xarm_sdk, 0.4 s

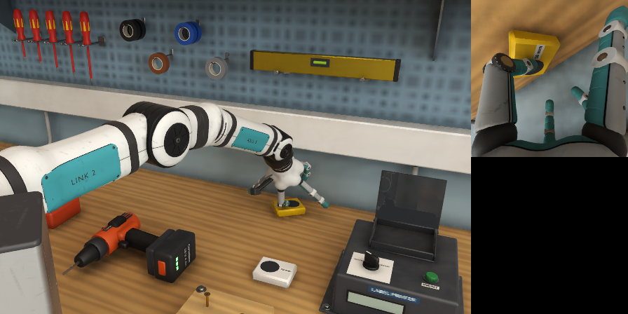R 564 -743 63, 46 -45 -77, 55 -54 64, 83, tips 0 -45 146, 108 -35 133, 30 41 147, -30 42 147, -113 -37 129. Camera -480 -163 629, 87 -34 -37, -36 -93 0
arm.set_servo_cartesian([564.3, -743.0, 63.1, 140.0, 0.2, 45.5])
arm.set_gripper_position(444)
arm.move_thumb(0.0, -45.5, 145.5)
arm.move_index(108.2, -35.3, 133.4)
arm.move_middle(30.2, 41.4, 146.6)
arm.move_ring(-29.9, 41.6, 146.8)
arm.move_little(-112.5, -36.7, 129.4)

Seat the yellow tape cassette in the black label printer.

arm.set_servo_cartesian([555.2, -723.5, 52.3, 146.9, 0.2, 45.6])
arm.set_gripper_position(476)
arm.move_thumb(0.0, -55.6, 147.0)
arm.move_index(112.1, -36.5, 129.4)
arm.move_middle(30.0, 41.2, 146.6)
arm.move_ring(-30.5, 42.1, 146.7)
arm.move_little(-112.7, -36.6, 129.2)
